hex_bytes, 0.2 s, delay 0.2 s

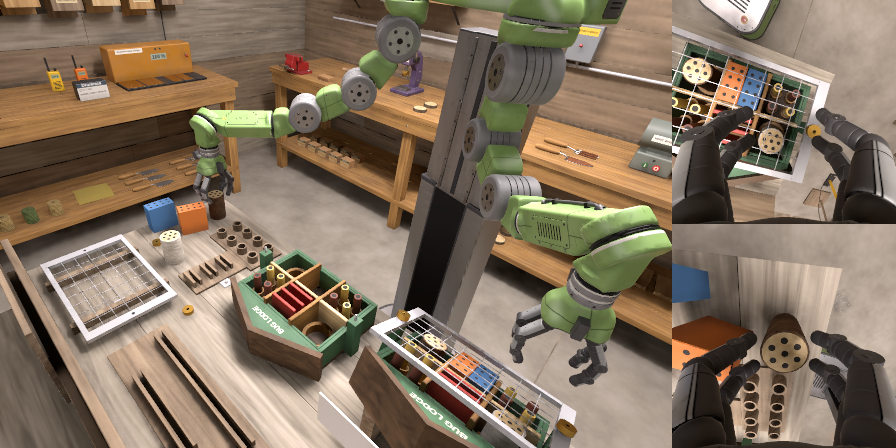R -367 690 1118, 0 100 0, 60 0 80, 59, tips 18 -37 146, 18 38 146, -18 38 146, -18 -38 147. L 389 519 385, 0 100 0, 90 0 -44, 70, tips 19 43 147, 18 -43 147, -18 -43 147, -18 43 147. Base. Camera 1581, 4 57 82, 100 -7 0

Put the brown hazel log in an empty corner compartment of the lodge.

800800800800800800AA280087080080078F80080078F80080087180080080080080080080072C800800800800800800800800800800800800800800800
